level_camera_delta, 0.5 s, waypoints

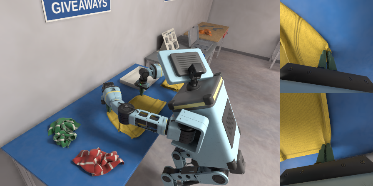R 84 880 1302, -1 100 0, -87 -1 50, 4. L -166 880 1051, 0 100 0, -87 0 49, 5. Base. Camera 1694, 4 56 83, 100 -8 0

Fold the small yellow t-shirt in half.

R504504498500500499496 L500504500500500500495 B500500500
